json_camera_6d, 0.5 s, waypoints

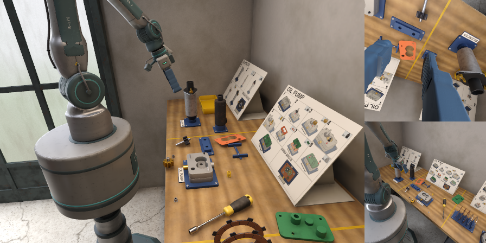R -33 -155 1016, 40 80 45, -21 -40 89, 52. Base. Camera 569, -7 -91 -42
{"arm": {"position": [-0.033, -0.155, 1.016], "rotation": [-0.894, 0.448, -0.008, -0.209, -0.402, 0.891], "gripper": 0.052}, "base": [0.000, 0.000, 0.000]}

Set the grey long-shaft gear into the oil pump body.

{"arm": {"position": [-0.024, -0.042, 1.069], "rotation": [-0.894, 0.449, -0.008, -0.210, -0.402, 0.891], "gripper": 0.052}, "base": [0.000, 0.000, 0.000]}
